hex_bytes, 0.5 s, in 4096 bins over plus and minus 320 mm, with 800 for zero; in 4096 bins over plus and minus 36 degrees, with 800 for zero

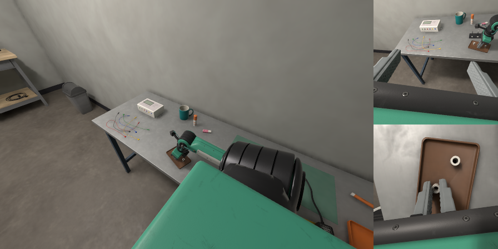R -59 704 511, -30 93 21, 58 0 82, 13. L -441 224 131, 23 37 90, 85 37 -37, 110. Camera 728, 0 66 75, 100 0 0

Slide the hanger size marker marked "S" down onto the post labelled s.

84281976E7FD7FB80DFFF800800800800800800000
